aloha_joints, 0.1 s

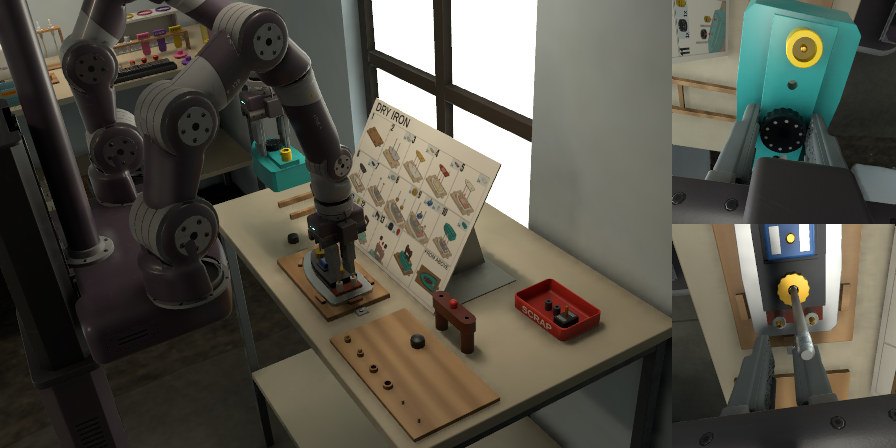R joints -14 15 34 112 -1 18 99, 356 -117 902, 0 0 -100, 100 9 0, 20. L joints -6 -4 24 113 -1 47 -83, 359 160 1053, 0 1 -100, -100 0 0, 42. Torso joints 717. Base. Camera -113 -1151 1664, 36 79 -51, 88 -46 -10
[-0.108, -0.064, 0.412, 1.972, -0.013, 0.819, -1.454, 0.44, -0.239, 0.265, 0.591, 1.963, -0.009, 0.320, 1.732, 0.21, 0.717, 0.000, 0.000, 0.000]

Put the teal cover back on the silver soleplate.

[-0.227, -0.048, 0.380, 1.926, -0.005, 0.880, -1.341, 0.33, -0.161, 0.226, 0.541, 1.961, -0.008, 0.413, 1.306, 0.21, 0.717, 0.000, 0.000, 0.000]
